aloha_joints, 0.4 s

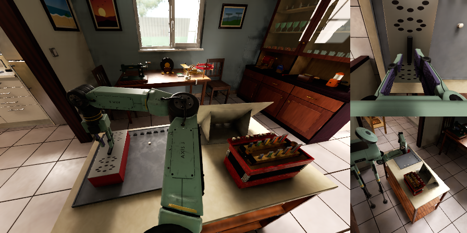R joints 19 110 -86 96 -70 92 73, 667 264 144, 0 -1 -100, 7 -100 1, 28. Torso joints 615. Base. Camera 243 -11 572, 81 -11 -58, -13 -99 0
[0.335, 1.911, -1.503, 1.669, -1.224, 1.607, 1.280, 0.23, 0.615, 0.000, 0.000, 0.000]

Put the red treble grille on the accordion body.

[0.339, 1.897, -1.518, 1.674, -1.240, 1.592, 1.278, 0.23, 0.615, 0.000, 0.000, 0.000]
